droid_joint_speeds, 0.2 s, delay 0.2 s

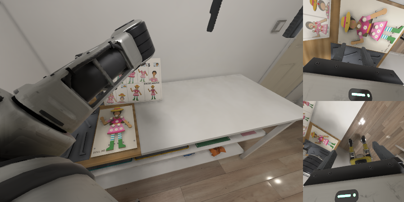R joints 150 -1 -125 62 -24 98 -132, 403 4 1285, 0 0 -100, 0 -100 0, 110. L joints 103 -5 110 98 79 69 -138, 370 488 938, 1 0 -100, -75 -66 -1, 46. Torso joints 428. Base. Head 29 41. Camera 114 41 1310, 66 37 -65, 49 -87 0

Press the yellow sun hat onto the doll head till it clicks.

[0.00, 0.00, 0.00, 0.00, 0.00, 0.00, 0.00, 0.00, 0.06, 0.00, -0.05, 0.12, -0.03, 0.02, -0.11, 0.58, 0.000, 0.000, 0.000, 0.00, 0.00, 0.00]
